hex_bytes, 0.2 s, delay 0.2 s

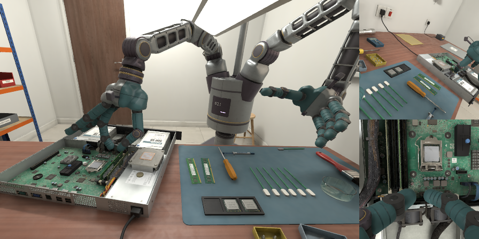R -219 304 519, -20 94 -26, -97 -16 16, 12, tips 0 -20 230, 37 160 210, 0 20 234, -37 160 210. L 402 151 523, -83 7 -55, -54 -38 75, 202, tips 0 120 232, 37 -117 234, 0 -117 234, -37 -117 234. Camera 358, 1 36 93, 100 -4 0

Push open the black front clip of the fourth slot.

7EB8028018067DB7ECEA78007ED8048008008008008008008008008007FF7FD805800800800000800800800800800800800800800800800800
